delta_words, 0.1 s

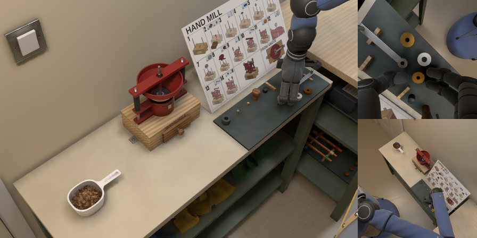R 360 1079 985, 0 100 1, -15 1 -99, 37, tips 0 -31 159, 15 29 160, -15 29 160. Base. Camera 1095, 0 78 63, 100 0 0

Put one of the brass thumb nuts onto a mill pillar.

R down 1 open 1t500500500i500500500m500500500 B500500500
